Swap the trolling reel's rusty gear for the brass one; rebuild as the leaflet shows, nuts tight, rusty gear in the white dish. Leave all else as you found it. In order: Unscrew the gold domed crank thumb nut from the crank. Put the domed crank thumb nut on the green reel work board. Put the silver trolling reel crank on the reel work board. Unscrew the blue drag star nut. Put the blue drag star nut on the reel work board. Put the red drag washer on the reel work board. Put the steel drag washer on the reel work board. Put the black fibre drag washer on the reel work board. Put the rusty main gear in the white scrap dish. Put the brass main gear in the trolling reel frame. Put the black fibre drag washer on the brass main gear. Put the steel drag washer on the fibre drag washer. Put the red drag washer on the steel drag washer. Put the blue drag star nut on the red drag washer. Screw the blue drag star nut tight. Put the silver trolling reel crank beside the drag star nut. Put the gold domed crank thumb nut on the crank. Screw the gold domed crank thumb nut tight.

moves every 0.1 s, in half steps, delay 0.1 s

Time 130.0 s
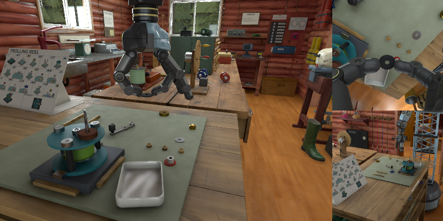C521 R488538380500600500598500522023t500475658i530607670m500521660r470606670e524368335

R585512569500516498500
R580524564500514498500
R569548554500512500500
R556572544500510500500
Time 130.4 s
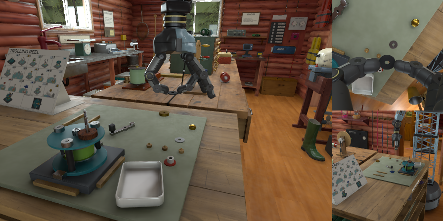C521 R506541393500600500599500512023t500475658i530607670m500521660r470606670e529366352

R537592527
R516600512500502500500
R504602503
R500594498
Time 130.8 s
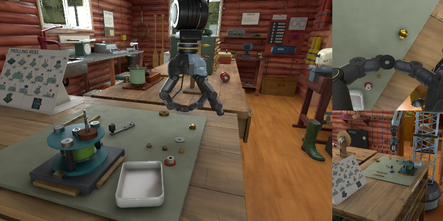C521 R515559400500600500600500507023t500475658i530607670m500521660r470606670e530381366

R500572500
R500550500
R498530500
R498520498
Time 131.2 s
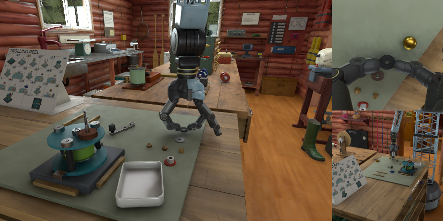C521 R515574400501600500600499507023t500475658i530607670m500521660r470606670e529395370

R500510500
hold
hold
Rt500502499m500497499
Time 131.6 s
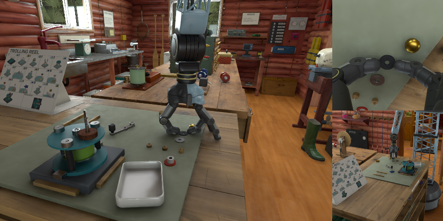C521 R514578400500600500600500507023t500475658i530607670m500522660r470606670e529398371

Rt500501500m500499500
Rt500499500m500501500
hold
Rt500498500m500502500
hold
Rt500497500m500503500
Rt500497501
R500498500
R500490500m500502501
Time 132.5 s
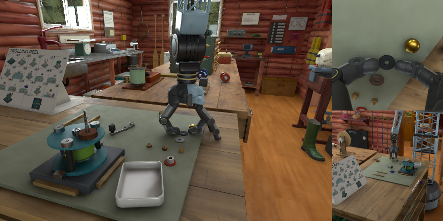C521 R515578400500600500600500507027t500473657i530607670m500523659r470606670e529398371

R500478500t500497501i500501499m500502501r500501499
R500458500t500495500i500509494m500505501r500509494
R500442500t500496500i500513490r500514491
R500422500t500498500i500513490r500514490
